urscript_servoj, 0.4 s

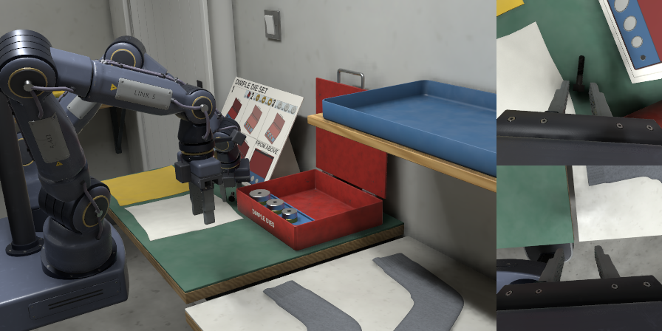R joints -27 -14 -36 122 -30 69 3, 280 -336 1022, 0 0 -100, 0 -100 0, 47. L joints -40 60 -24 85 -28 49 107, 536 68 866, 19 35 -92, 88 -47 0, 31. Torso joints 513. Base. Camera -162 -1421 1514, 43 84 -32, 88 -47 -6
servoj([-0.4748, -0.2373, -0.6342, 2.1343, -0.5260, 1.1968, 0.0470]) # right
rq_move(146) # right
servoj([-0.6978, 1.0512, -0.4141, 1.4780, -0.4874, 0.8532, 1.8601]) # left
rq_move(183) # left
set_torso([0.513])
set_base([0.000, 0.000, 0.0000])

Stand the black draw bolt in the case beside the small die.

servoj([-0.4751, -0.2353, -0.6350, 2.1325, -0.5249, 1.1970, 0.0460]) # right
servoj([-0.6961, 1.0542, -0.4140, 1.4779, -0.4874, 0.8493, 1.8605]) # left
rq_move(255) # left
